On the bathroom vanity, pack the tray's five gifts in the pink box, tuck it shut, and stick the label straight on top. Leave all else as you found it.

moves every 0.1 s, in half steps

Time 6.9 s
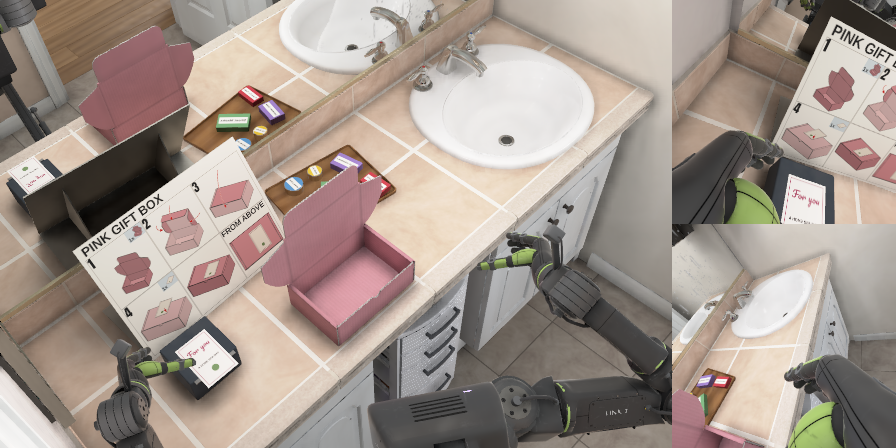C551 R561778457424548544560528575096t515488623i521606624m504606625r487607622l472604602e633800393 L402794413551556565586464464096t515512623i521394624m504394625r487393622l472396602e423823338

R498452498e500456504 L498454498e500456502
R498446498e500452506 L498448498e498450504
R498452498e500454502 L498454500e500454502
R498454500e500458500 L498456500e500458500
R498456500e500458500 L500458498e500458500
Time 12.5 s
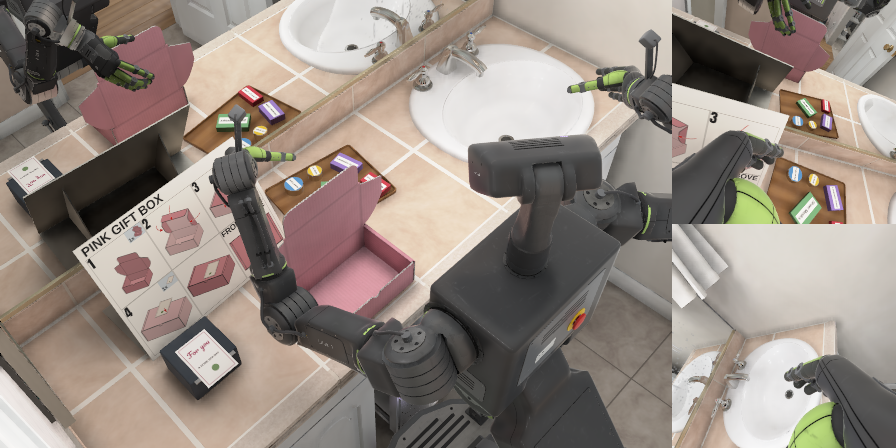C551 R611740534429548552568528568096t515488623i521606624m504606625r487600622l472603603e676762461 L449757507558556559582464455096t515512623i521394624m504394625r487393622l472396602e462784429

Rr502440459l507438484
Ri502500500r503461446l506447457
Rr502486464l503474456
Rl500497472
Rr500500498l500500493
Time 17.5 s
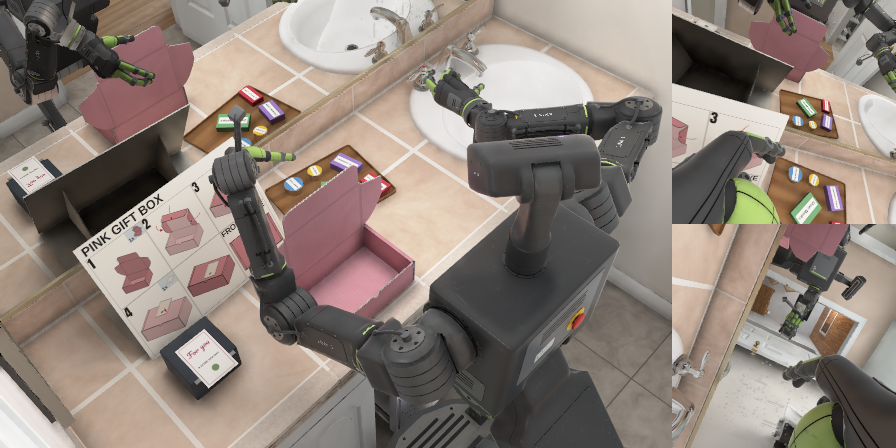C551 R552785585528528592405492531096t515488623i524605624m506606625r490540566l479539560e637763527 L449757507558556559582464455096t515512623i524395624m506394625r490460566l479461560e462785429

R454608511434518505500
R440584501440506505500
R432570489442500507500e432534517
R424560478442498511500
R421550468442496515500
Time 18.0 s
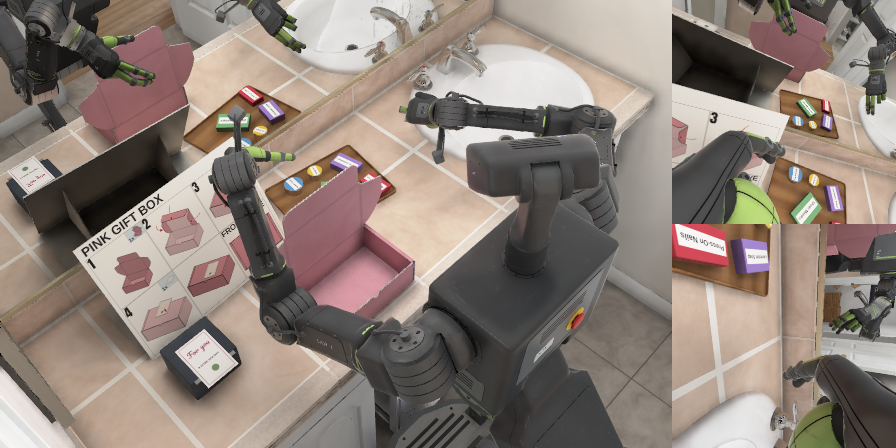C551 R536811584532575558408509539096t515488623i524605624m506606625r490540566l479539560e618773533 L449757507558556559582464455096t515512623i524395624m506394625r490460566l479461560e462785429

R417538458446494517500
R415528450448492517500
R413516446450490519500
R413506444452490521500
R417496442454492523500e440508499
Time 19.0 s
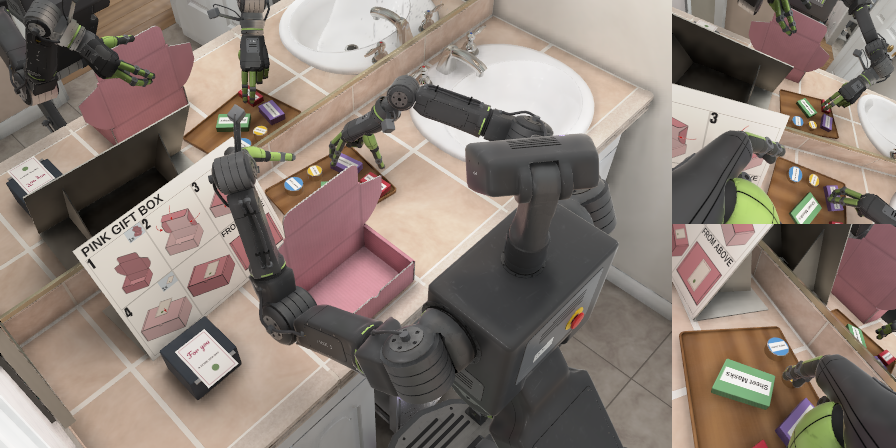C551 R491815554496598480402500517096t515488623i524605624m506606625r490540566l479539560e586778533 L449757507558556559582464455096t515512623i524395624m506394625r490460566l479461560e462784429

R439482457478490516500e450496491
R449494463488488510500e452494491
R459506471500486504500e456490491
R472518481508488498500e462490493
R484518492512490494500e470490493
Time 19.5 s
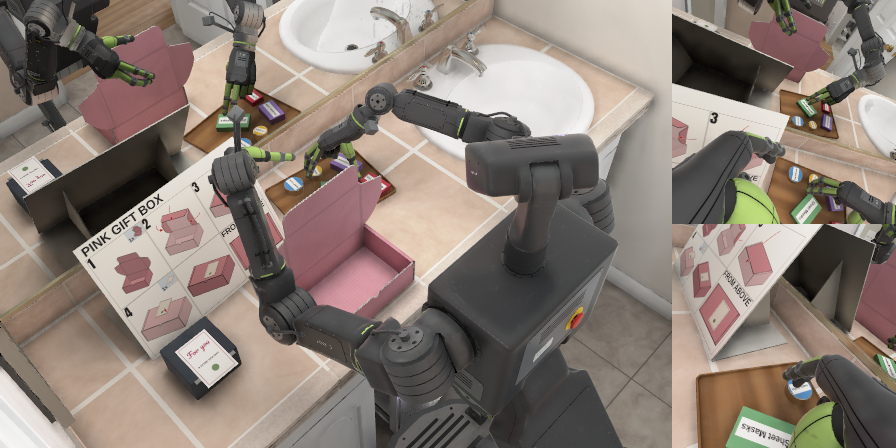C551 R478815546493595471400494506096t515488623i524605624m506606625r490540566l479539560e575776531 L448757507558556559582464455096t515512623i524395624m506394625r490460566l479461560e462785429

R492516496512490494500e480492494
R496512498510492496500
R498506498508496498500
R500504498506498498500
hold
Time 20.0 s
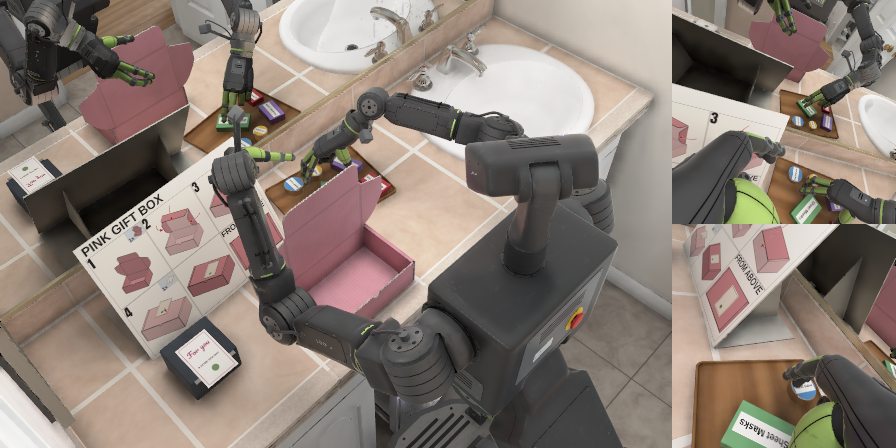C551 R477819546498598479400498500096t515488623i524605624m506606625r490540566l479539560e572775530 L449757507558556559582464455096t515512623i524395624m506394625r490460566l479461560e462785429

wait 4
R502496496
hold
R502496498
R502496498
hold
R502498498t500503501i500496501m500496500 L500496498t500497501i500504501m500503500
R502516496t500512501i500485501m500488500 L492474494500502510500t500488501i500515501m500512500e478474492
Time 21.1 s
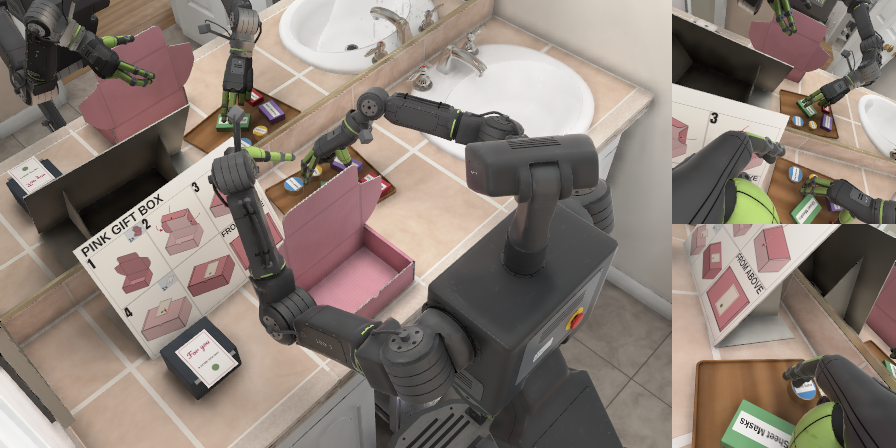C551 R477818546498598479400498500096t515488623i524605625m506606625r490540566l479539560e572775531 L448757507558556559582464455096t515512623i524396625m506394625r490460566l479461560e462784429

R500540496500498500500m500488500 L480444488498504522500e454444477
R498546496t500512500m500489500 L470422481495506530500t500487500i500511500m500512500e446418475
R498538496t500508501i500499500m500497500r500500499 L466416479495506532500t500489500i500511500m500512500e458416483
R502534498t500503500i500499500m500498500r500499500 L469426471495506534500t500487500i500511500m500512500e470430485
R504532498m500498500 L473442463495508536500t500493500i500504500m500511500
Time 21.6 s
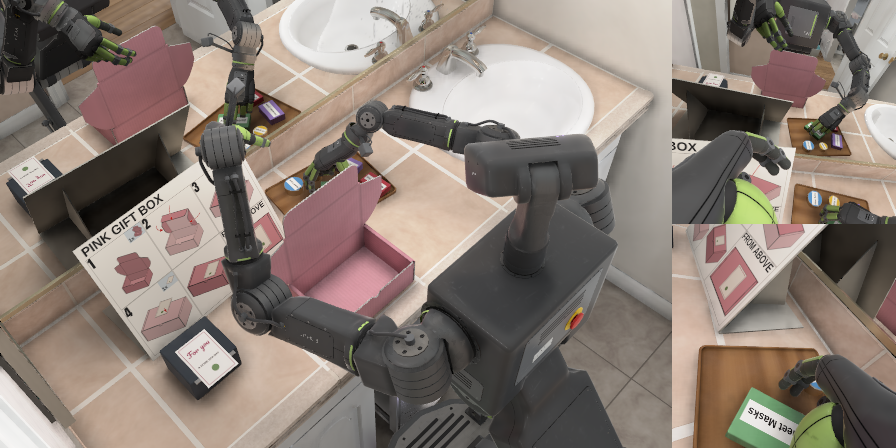C551 R476829546499598479400498499073t515504625i524591626m506593625r490540566l479539560e570779528 L440739502544572554586485451062t515492624i524417626m506414625r490460566l479461560e451766424

R502520498i500499500 L479464460495508536500t500495500i500504500m500505500
L485486460495506536500t500499500i500501500m501500500
Rr500501500 L491502458495506536500t500489499i499507499m500504499r500500498l500500499
L493512456497508536500t500498500i500501500m500502500r500500499l501500500
L495520452497508536500t501487498i499507499m500509498r500500498l500500499
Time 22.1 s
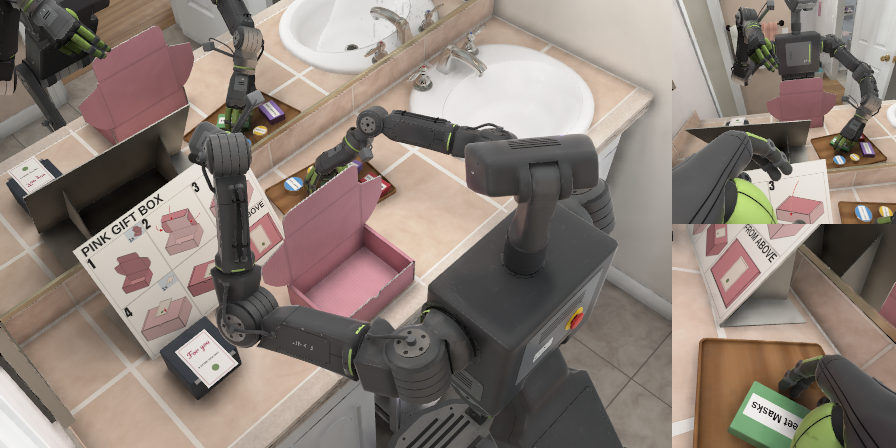C551 R476832546498598479400498499072t515503624i524590626m506591625r490540566l479539560e570781528 L435737491520585549583512446045t515483624i523423625m506421625r490460565l479461559e446765415

R502498498 L495528448495506534500t500503500i500498500m500499500r500500501l500500501
L495534446495506534500
L497536444495508536500m500496501
L497538442495508536500
L497538444493508534500
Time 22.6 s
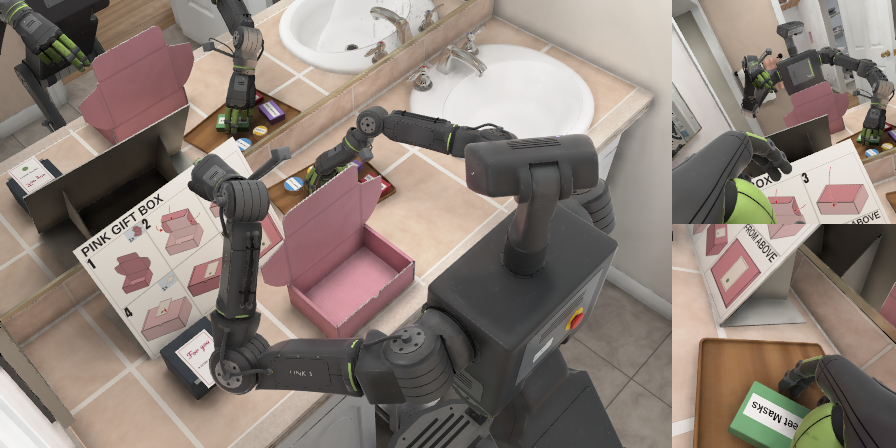C551 R476832546498598479400498499072t515503624i524590626m506591625r490540566l479539560e570781528 L432746476493589545571536440049t515485624i523421625m506421625r490460566l479461560e444775397

L497534450495506530500
L497528458495504526500
L499516474498504516500
L502504490
hold
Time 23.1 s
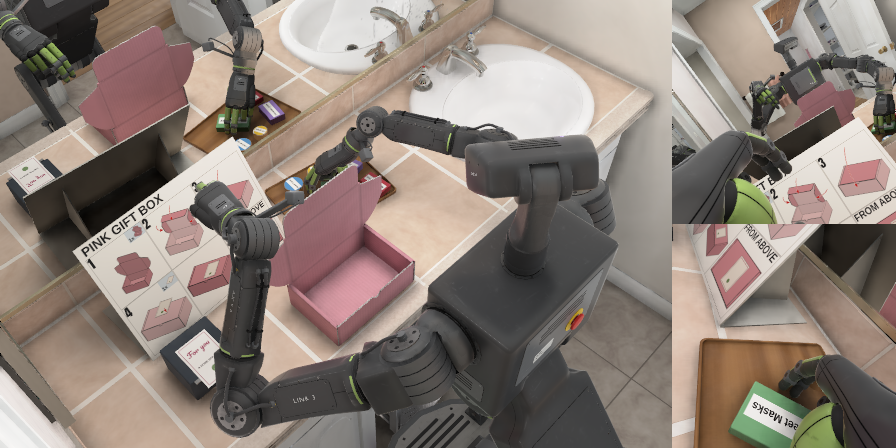C551 R476832545498598479400498499072t515503624i524590626m506591625r490540566l479539560e570781527 L430753467478587544560547436049t515485624i523421625m506421625r490460566l479461560e445781384

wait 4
L504496498
hold
hold
hold
Rt500505500i500496500m500495500
hold
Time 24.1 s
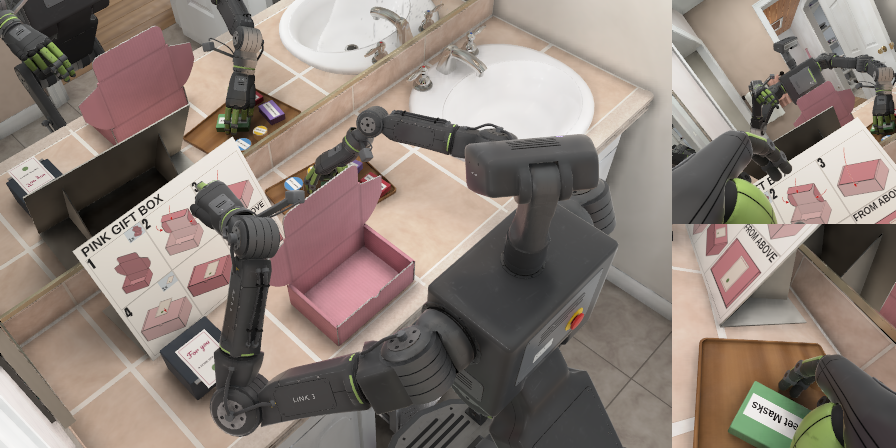C551 R476832546498598479400498499070t515504624i524589626m506590625r490540566l479539560e570781527 L431752467478587543561547436049t515485624i523421625m506421625r490460566l479461560e444781384

Rt500505500i500496500m501495500
Rt500505500i500495500m501495500
Rt500505500m500495500
Rt500505500i500495500m500495500
Rt500504500i500495500m500495500
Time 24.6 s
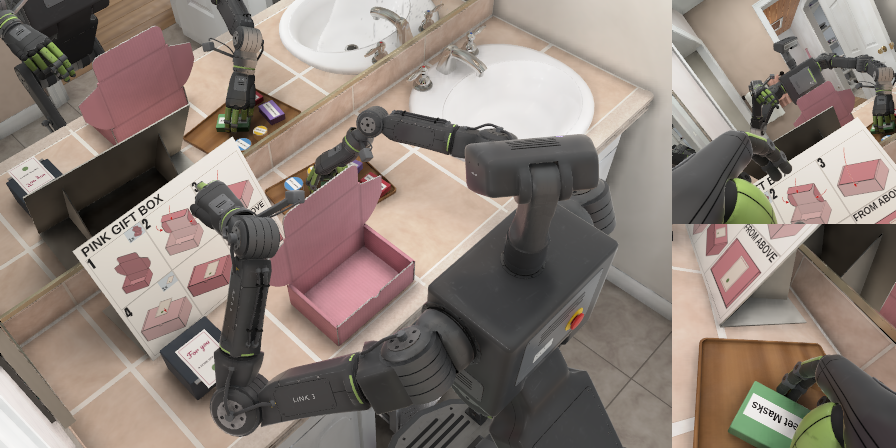C551 R476832546498598479400498499054t515512624i524582626m506581625r490540566l479539560e570781527 L431752467478587543561547436049t515485624i523421625m506421625r490460566l479461560e444781384

Rt500504500i500495500m500499500
Rt500502500i500499500m500499500
Rt500511499i499496499m500496499r500500498l500500499
Rt501519498i499492499m500491498r500500497l500500497
Rt501523496i499490498m500489497
R506486498t501521497i499490499r500500497l501500497
R512456494t501522496i499488499m499488497r500500497l501501497
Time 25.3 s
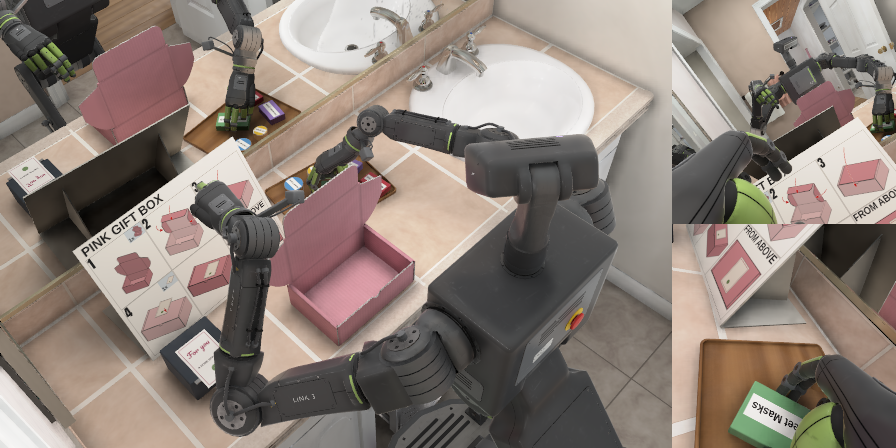C551 R477830545499598479400498499051t515514624i524580625m507580625r491540562l479539556e570780528 L431753467479588543561547436049t515485624i523421625m506421625r490460566l479461560e444781384

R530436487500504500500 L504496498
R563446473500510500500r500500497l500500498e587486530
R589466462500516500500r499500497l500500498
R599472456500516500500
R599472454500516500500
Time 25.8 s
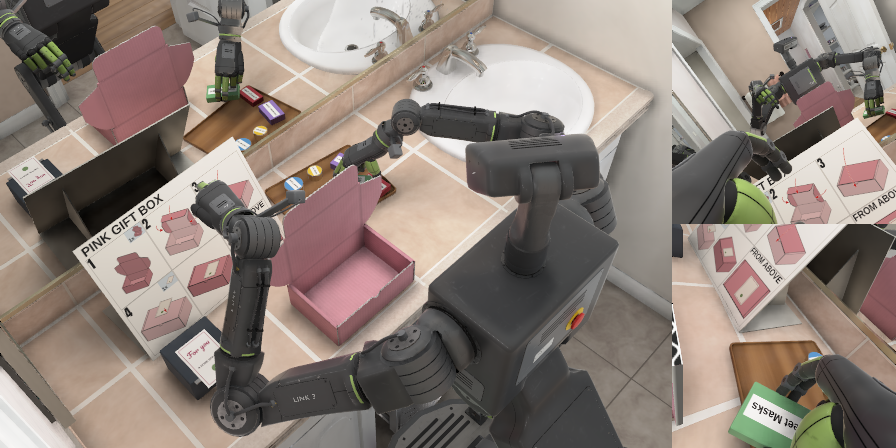C551 R496819536496598480401498510051t515514624i523579625m506580625r490540558l479540553e594777534 L431752467478587543561547436049t515485624i523421625m506421625r490460566l479461560e444781384

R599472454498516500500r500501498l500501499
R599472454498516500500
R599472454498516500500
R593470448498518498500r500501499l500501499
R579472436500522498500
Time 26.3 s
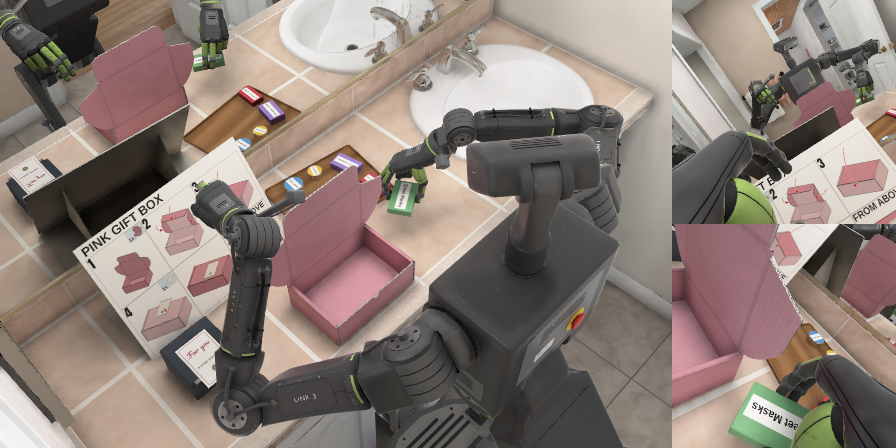C551 R522812523492598481404498527051t515514624i523579625m506580625r490541557l478541551e623771532 L431752467478587543561547436049t515485624i523421625m506421625r490460566l479461560e444781384

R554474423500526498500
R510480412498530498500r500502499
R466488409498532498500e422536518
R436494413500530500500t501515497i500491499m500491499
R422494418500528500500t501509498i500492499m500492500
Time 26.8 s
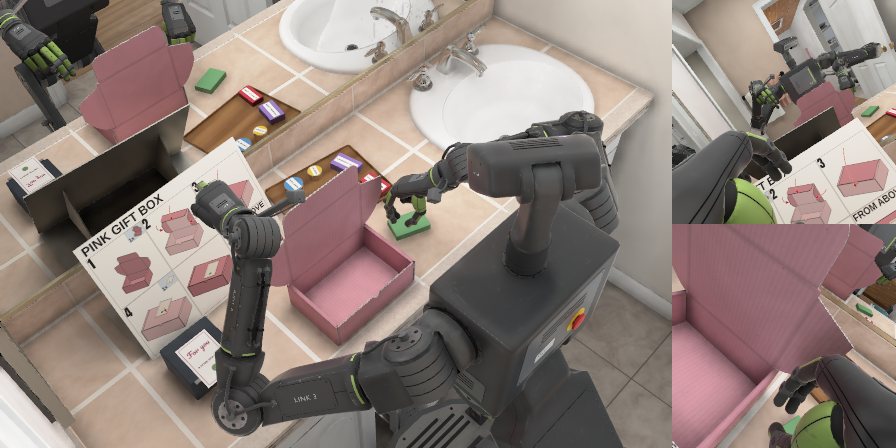C551 R517808500487598483415498552013t516537620i523566624m506566622r490543556l478542551e614775533 L431752468478588543561547436049t515485624i523421625m506421625r490460566l479461560e444781384

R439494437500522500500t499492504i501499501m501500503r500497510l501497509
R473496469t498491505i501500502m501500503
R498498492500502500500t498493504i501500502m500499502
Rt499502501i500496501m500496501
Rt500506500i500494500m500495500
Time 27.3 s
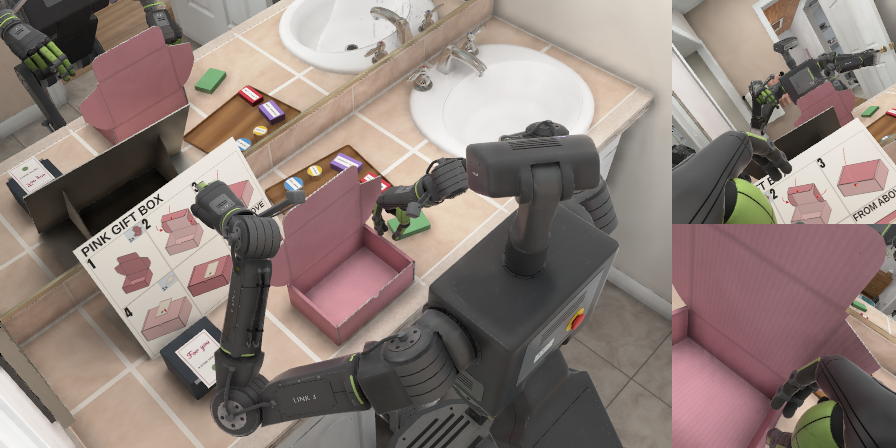C551 R511808495486598484419498558015t515533625i524562626m506562626r490540566l479539560e598781532 L431752467478587543561547436049t515485624i523421625m506421625r490460566l479461560e444781384

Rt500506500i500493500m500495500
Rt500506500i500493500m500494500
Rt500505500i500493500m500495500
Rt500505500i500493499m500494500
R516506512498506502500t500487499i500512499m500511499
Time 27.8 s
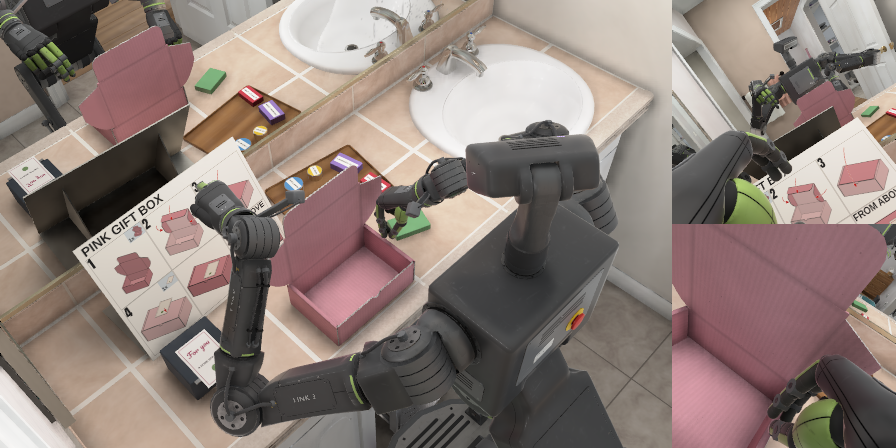C551 R511808495486598484419498558000t515540625i524552626m506554626r490540566l479539560e598781532 L431752467479587543561547436049t515485624i523421625m506421625r490460566l479461560e444781384

R537522535496516506500t500474500i501524500m500525500
R557536555494526510500t500463499i500535500m500531500
R569542565492532512500t500470500i499526501m500529500
R567540567490534514500i499519499
R557536561490534514500
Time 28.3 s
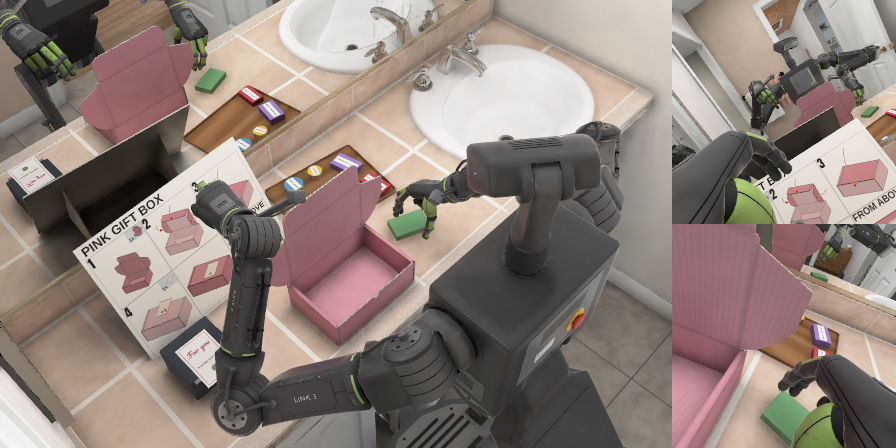C551 R526818510472594482437496578077t515501625i524591626m506593625r490540566l479539560e624780528 L431752467478587543561547436049t515485624i523421625m506421625r490460566l479461560e444781384

R535530555492534512500
R511520552494534508500
R487508542496532506500e482514502
R471498525496528504500
R474494511498520502500
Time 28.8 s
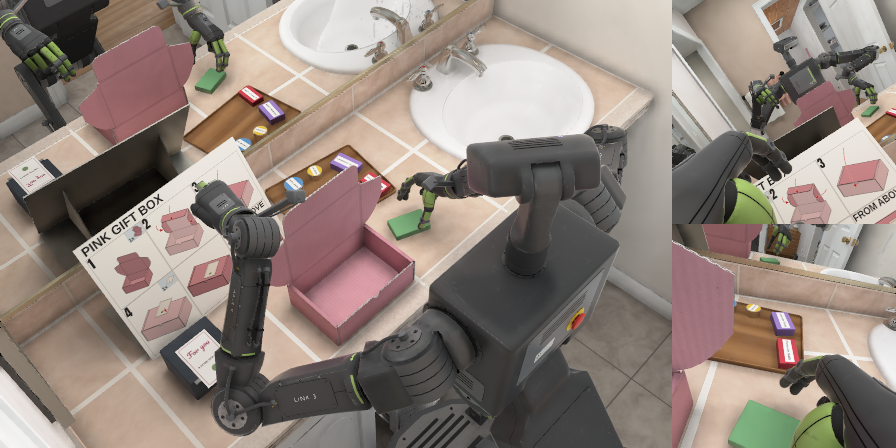C551 R524821521461591486462498592080t515499625i524594625m506594625r490540566l479539560e628780526 L431752468478588543561547436049t515485624i523421625m506421625r490460566l479461560e444781384

R488494502
hold
hold
hold
R500520500500496500500t500503500i500496500m500496500
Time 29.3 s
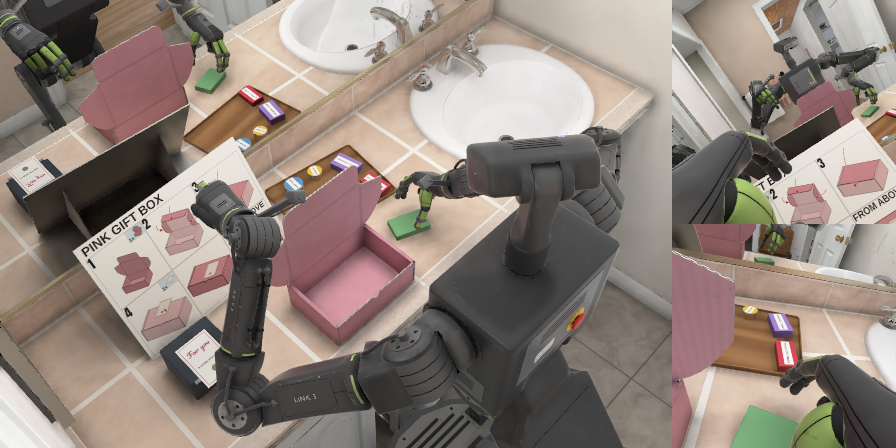C551 R523821522461591487463498593080t515499625i524594625m506594625r490540566l479539560e625782526 L431752467478587543561547436049t515485624i523421625m506421625r490460566l479461560e444781384

R502540500500494500500
R504544500t500503500
R502536500t500504500i500497500m500498500l500501499
R502530498t500501500i500499500m500499500
R502526498t500506500i500497500m500496500r500500499
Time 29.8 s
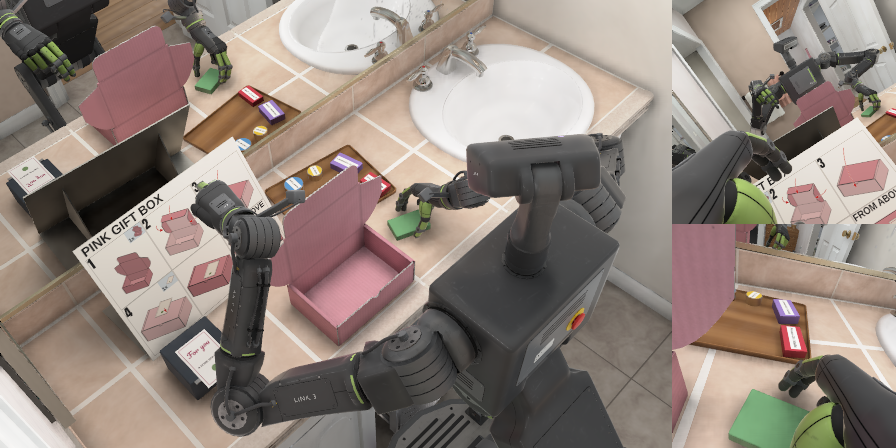C551 R524832522462591486461498592070t515504625i524589625m506590625r490540566l479539559e627785524 L431752467478587543561547436049t515485624i523421625m506421625r490460566l479461560e444781384

R500516498t500499500i500501500m500501500r500500501
R500504498m500501500l500500501
Rr500500501
hold
Rt500503500i500495500m500495500
hold
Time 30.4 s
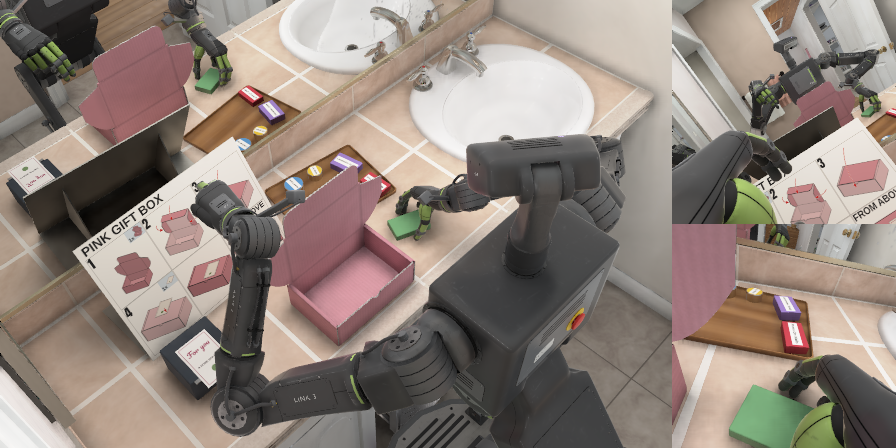C551 R524833522462591486461498592068t515505625i524587625m506588625r490540566l479539560e627786524 L431752467478587543561547436049t515485624i523421625m506421625r490460566l479461560e444781384

Ri500495500m500495500
Rt500503500i500495500m500495500
Rt500503500i500495500m500495500
Ri500495500m500495500
Rt500503500i500495500m500495500
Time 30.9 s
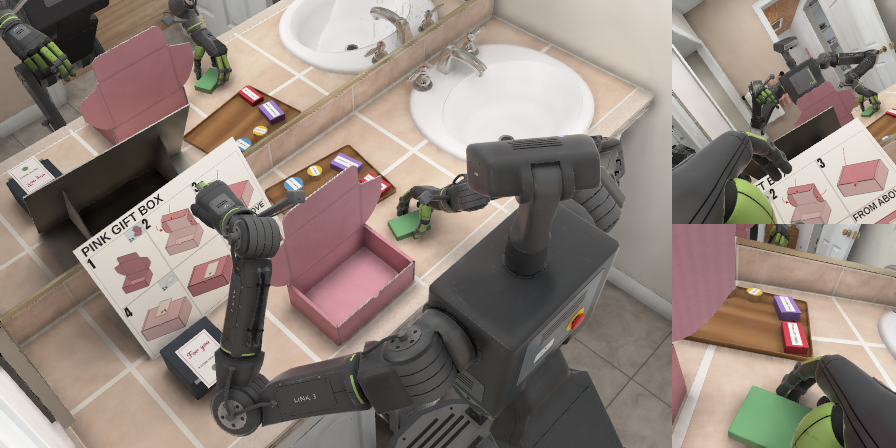C551 R524833522462591486461498592057t515509625i524580625m506580625r490540566l479539560e627786524 L431752467478587543561547436049t515485624i523421625m506421625r490460566l479461560e444781384

Rt500503500i500495500m500495500
Rt500504500i500495500m500495500
Rt500500499i500499500m500499500
Rt500509499i500497499m500497499r500500498l500500499
Rt501518498i499493499m500493498r500500497l500500497
R502494498500498500500t501523497i499490498m500490497l501500497
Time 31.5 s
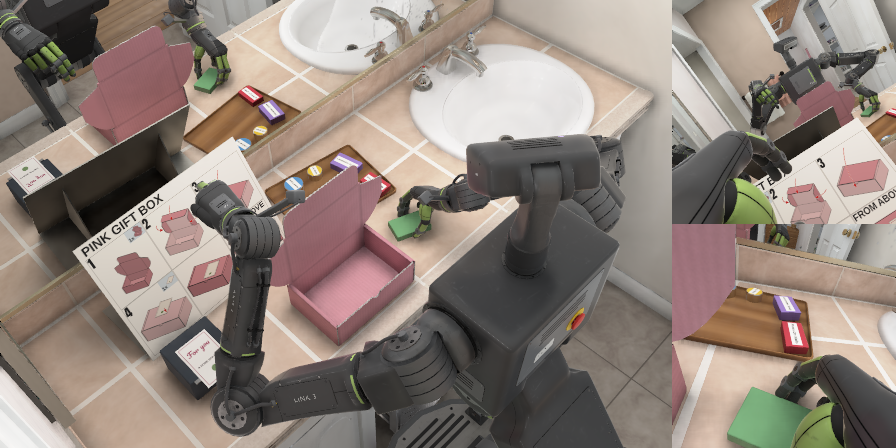C551 R524833522462591486461498592051t515511624i524577625m506577625r490540564l478539558e627786524 L431752467478587543561547436049t515485624i523421625m506421625r490460566l479461560e444781384

R504464496r500500497
R506432494500494500500t502523497i499487498m499487497r500500497l501501498
R514416482500482500500l501500498e520446516
R519416468500468500500r500500497l500500498e530436515
R505428452500462500500m500489497r500500497l500500498e514456512
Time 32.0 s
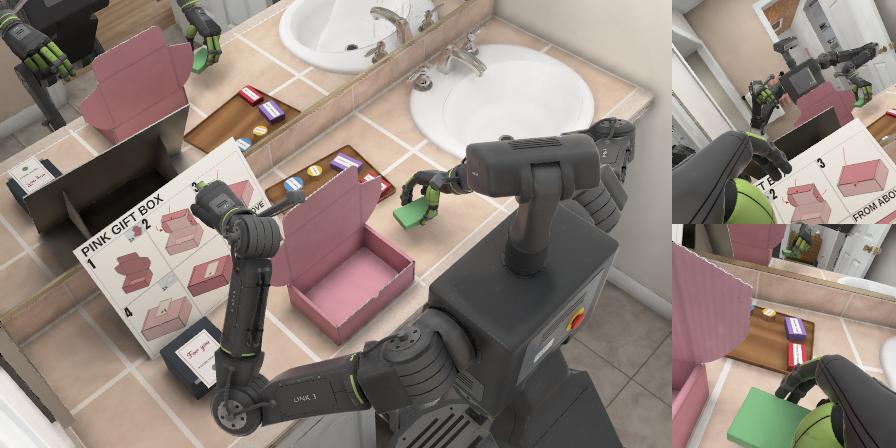C551 R527816517465591480446498584050t515511624i524576625m506576625r490540560l479540555e631776527 L431752467478587543561547436049t515485624i523421625m506421625r490460566l479461560e444781384

R483444440500462500500e482486514
R457458429500468500500i499489498r500501497l500501498e446516519
R440470421500476500500
R430482417498486500500
R428490419r499501499l500501498
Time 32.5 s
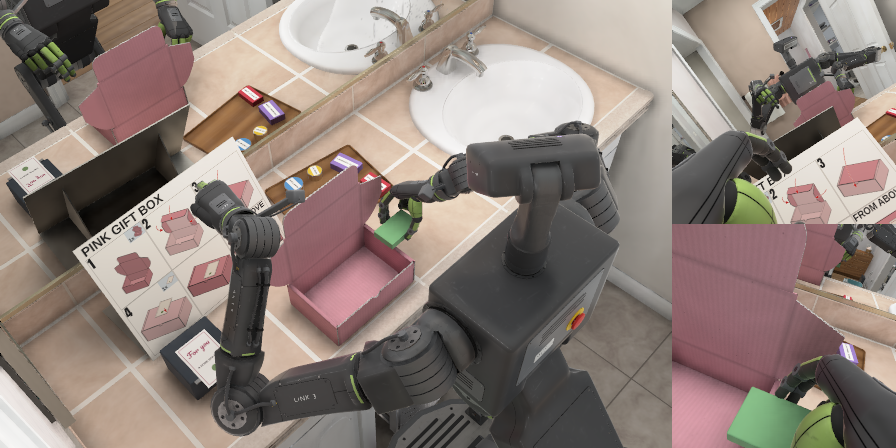C551 R513807497470591472429498570050t515511624i524576625m506576625r491541557l479541552e613781531 L431752468478588543561547436049t515485624i523421625m506421625r490460566l479461560e444781384

R426494421500502500500
R424496422e360538479
R424498422r500501499e369526469
R424500422500502500500e377520460
R423500424e385516450
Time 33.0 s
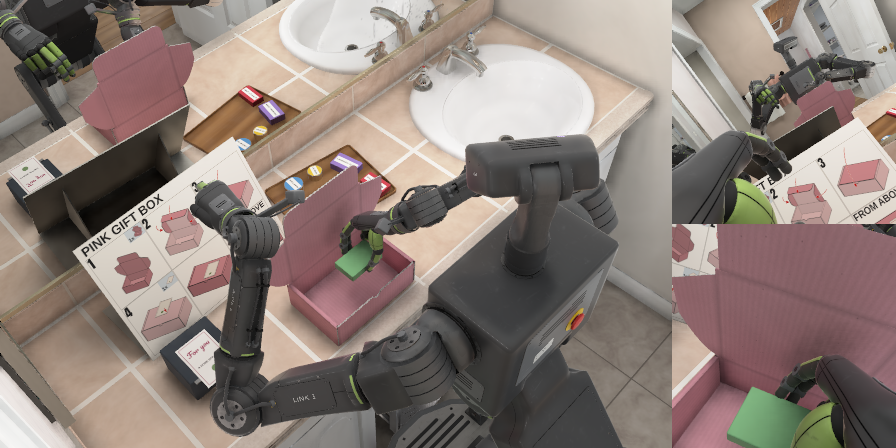C551 R491807476470591473430498572050t515511624i524576625m506576625r490542556l478542551e577791524 L431752467478588543561547436049t515485624i523421625m506421625r490460566l479461560e444781384

R429504429500502502500e401512448
R453522449500502502500e443514461
R478538476e484518478
R496528494
hold
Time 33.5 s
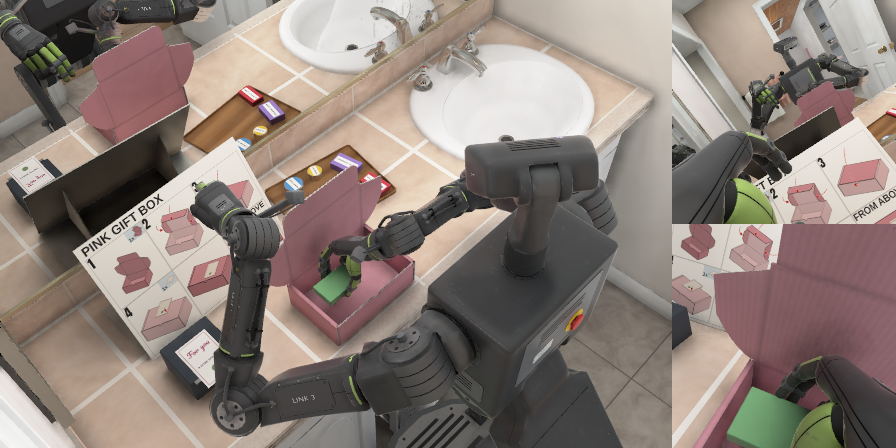C551 R482813467469591473431498572050t515511624i524576625m506576625r490542556l478542551e563795516 L431752467478587543561547436049t515485624i523421625m506421625r490460566l479461560e444781384

hold
hold
R502498498
hold
R502512500
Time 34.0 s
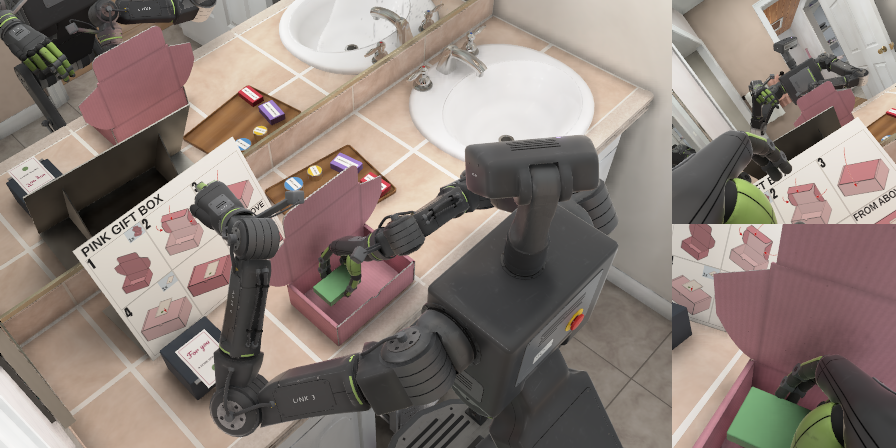C551 R482814467469591473431498572050t515511624i524576625m506576625r490542556l478542551e564795516 L431752467479587543561547436049t515485624i523421625m506421625r490460566l479461560e444781384

R504536498
R506556496
R506564496500498500500
R504556496e520516494
R504540498
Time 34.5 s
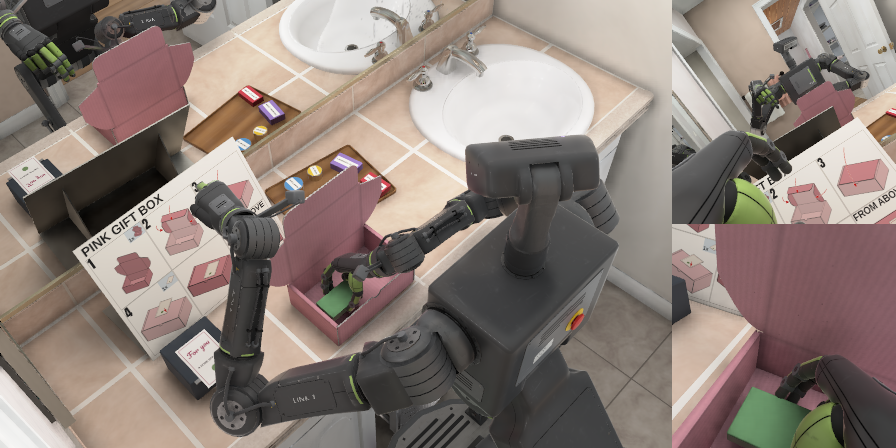C551 R482828466470591473430498571050t515511624i524576625m506576625r490542556l478542551e569801514 L431752467479587543561547436049t515485624i523421625m506421625r490460566l479461560e444781384

R504528498
R504524500
R502516500
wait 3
Rt500512499i500494499m500494499
Rt500501500i500500501m500500501
R502498500t500498500i500502500m500502500
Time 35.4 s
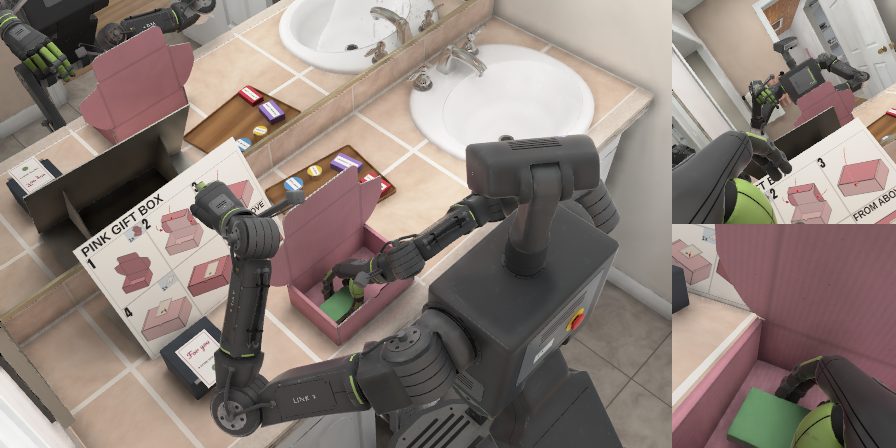C551 R482832466469591473430498572052t515509624i524576625m507576625r490542556l478542551e571802513 L431752467479587543561547436049t515485624i523421625m506421625r490460566l479461560e444781384

R504492500t500496500i500504500m500505500
R504468500t500491500i500513500m500513500r500499502l500499501
R504442502t500490500i500514500m500514500r500497503l501497503e480476512
R508416506502498500500t500496500i500510500m500510500r500499506l500498505e476464522
R518402514504494500500r500499504e481458528
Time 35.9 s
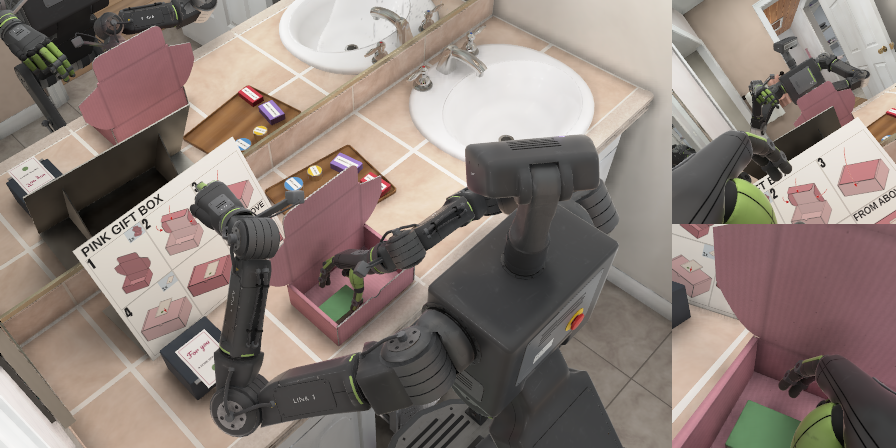C551 R483822467470591473430498571076t515499624i524591625m507591625r490540559l479539554e567798515 L431752467478587543561547436049t515485624i523421625m506421625r490460566l479461560e444781384

R535406529506490498500t500503500r500500503l500500502e501452538
R551416541510486496500r500500502l501500502e523446548
R557420547512482496500r500500502
R559420549512482496500r500500502
R559420547512482496500r500500502l500500502
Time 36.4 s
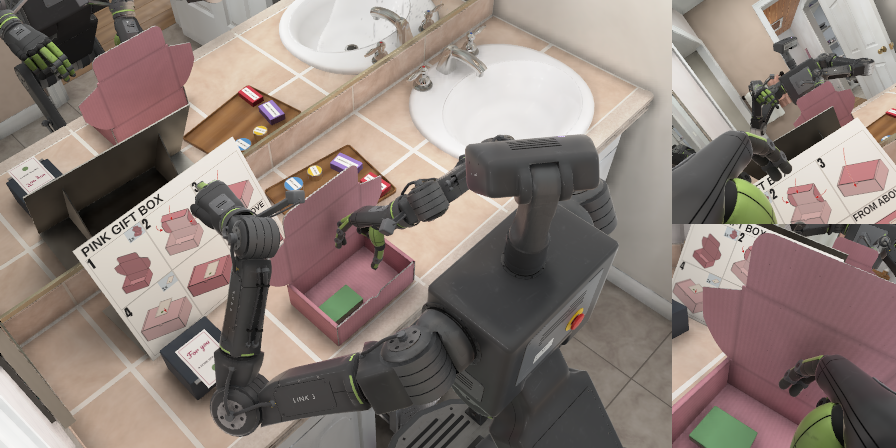C551 R496799478475594478421493561074t515502624i524591625m507592625r490540563l479539557e574784527 L431752467479587543561547436049t515485624i523421625m506421625r490460566l479461560e444781384

R559420547514482496500r500500502
R559422547514482496500r500500502l500500502
R559422549512482496500e565436533
R557422551512482496500e573438529
R553428557514480496500
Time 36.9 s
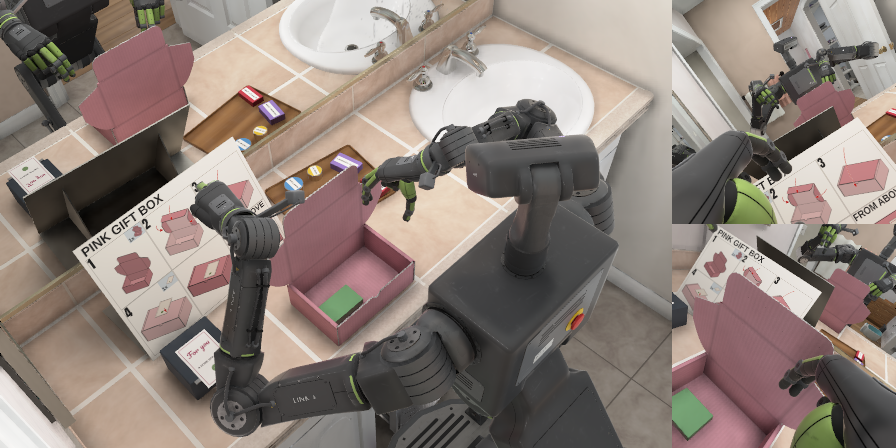C551 R511779491481597487412489546074t515502624i524591625m507592625r490540566l479539559e590767537 L431752467479587543561547436049t515485624i523421625m506421625r490460566l479461560e444781384

R535448571518478496500
R514474584520476494500
R486506588520478494500
R464534583520480494500
R452552577520482494500
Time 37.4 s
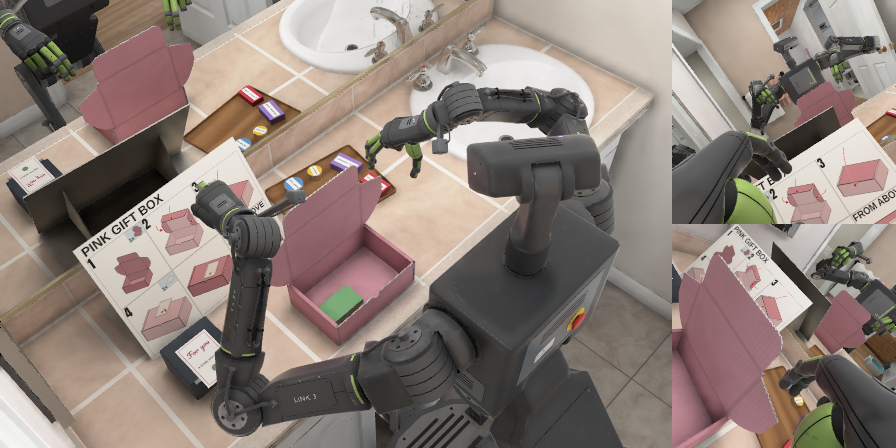C551 R512775513488599501404488525074t515502624i524591625m507592625r490540566l479539559e603765537 L431752467478587543561547436049t515485624i523421625m506421625r490460566l479461560e444781384

R449558571518484496500
R447558569518486496500
R447558569518486496500
R449558569518486496500
R449558567518486498500
